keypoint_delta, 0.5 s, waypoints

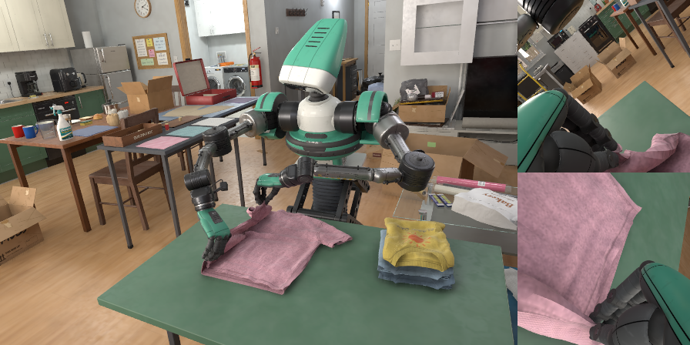R -183 578 921, -33 94 -5, 76 24 -61, 0, tips 14 39 125, 22 50 126, 4 49 127, -12 47 122, -28 48 109. L -25 527 1165, -32 92 23, 75 39 -52, 0, tips 15 -39 126, 20 -53 126, 4 -52 126, -13 -47 121, -28 -49 110. Base. Camera 628, -3 34 94, 100 9 0

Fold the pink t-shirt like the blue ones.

R530512485482491506482494507t503522492i498488495m501493497r500500500l500500500 L554544455491488535498483539t502477491i500513495m501507497r500500500l500499500 B500500500
